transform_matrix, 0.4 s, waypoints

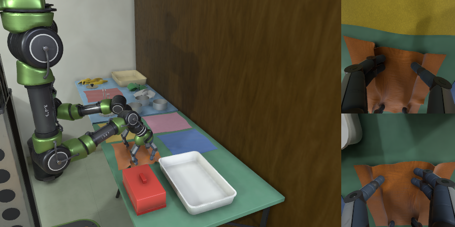R 450 -83 817, -1 0 -100, -100 -1 1, 60, tips 0 -38 146, 12 41 147, -12 35 146. L 449 93 817, -1 0 -100, 100 1 -1, 54, tips 0 36 145, 12 -35 147, -12 -35 147. Base. Camera 132 -1101 1523, 37 84 -40, 92 -39 3
right matrix: 0.008 -1.000 -0.009 0.450 -1.000 -0.008 0.001 -0.083 -0.001 0.009 -1.000 0.817; gripper: 0.060; thumb: 0.000 -0.038 0.146; index: 0.012 0.041 0.147; middle: -0.012 0.035 0.146
left matrix: -0.010 1.000 -0.008 0.449 1.000 0.010 0.000 0.093 0.000 -0.008 -1.000 0.817; gripper: 0.054; thumb: 0.000 0.036 0.145; index: 0.012 -0.035 0.147; middle: -0.012 -0.035 0.147
base: 0.000 0.000 0.000

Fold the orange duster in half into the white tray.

right matrix: 0.008 -1.000 -0.016 0.450 -1.000 -0.008 0.001 -0.083 -0.001 0.016 -1.000 0.815; thumb: 0.000 -0.039 0.146; index: 0.012 0.035 0.146; middle: -0.012 0.041 0.147
left matrix: -0.010 1.000 -0.014 0.449 1.000 0.010 0.000 0.094 0.000 -0.014 -1.000 0.815; gripper: 0.070; thumb: 0.000 0.046 0.146; index: 0.012 -0.043 0.147; middle: -0.012 -0.039 0.147
